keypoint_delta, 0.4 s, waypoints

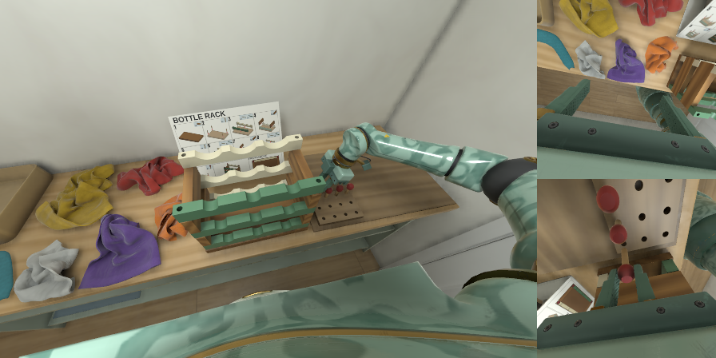R 191 527 374, -29 95 -6, 20 0 -98, 24. L -530 177 241, 0 100 0, 98 0 20, 110. Base. Camera 647, 0 80 61, 100 0 0

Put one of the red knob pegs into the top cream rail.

R471363499504499476495499524 L500500500 B500500500
